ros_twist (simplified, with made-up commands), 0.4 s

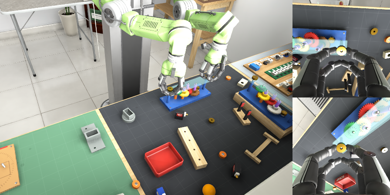R 439 -80 99, 4 -4 -100, 65 76 0, 19, tips 18 -17 146, 18 18 146, -18 6 143, -18 -6 143. L 443 142 98, 4 0 -100, -2 100 0, 18, tips 18 17 146, 18 -17 145, -18 -5 142, -18 6 142. Base. Camera 952 -526 688, -61 39 -69, 50 87 6

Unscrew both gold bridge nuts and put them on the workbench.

right_twist: {linear: {x: 0.007, y: 0.036, z: 0.000}, angular: {x: -0.01, y: 0.00, z: 2.18}}
right_gripper: {position: 0.004}
right_thumb: {thumb_x: 0.000, thumb_y: -0.006, thumb_z: 0.003}
right_index: {index_x: 0.000, index_y: 0.009, index_z: 0.006}
right_middle: {middle_x: 0.000, middle_y: 0.010, middle_z: 0.006}
right_ring: {ring_x: 0.000, ring_y: -0.010, ring_z: 0.005}
left_twist: {linear: {x: -0.019, y: 0.031, z: 0.000}, angular: {x: 0.00, y: 0.01, z: 2.18}}
left_gripper: {position: 0.004}
left_thumb: {thumb_x: 0.000, thumb_y: 0.003, thumb_z: 0.001}
left_index: {index_x: 0.000, index_y: -0.005, index_z: 0.004}
left_middle: {middle_x: 0.000, middle_y: -0.005, middle_z: 0.003}
left_ring: {ring_x: 0.000, ring_y: 0.003, ring_z: 0.002}
cmd_vel: {linear: {x: 0.000, y: 0.000}, angular: {z: 0.000}}
